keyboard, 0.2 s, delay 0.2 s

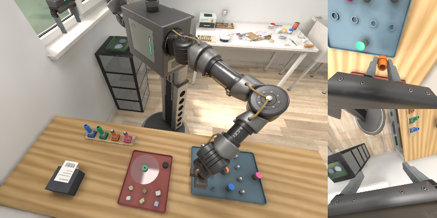R -466 294 785, -6 100 7, -23 5 -97, 110. L 146 756 180, -1 100 0, -18 0 -98, 27. Base. Camera 1646, -1 78 63, 100 2 0

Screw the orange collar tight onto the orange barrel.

L> a41 r5 w24 q3 x27
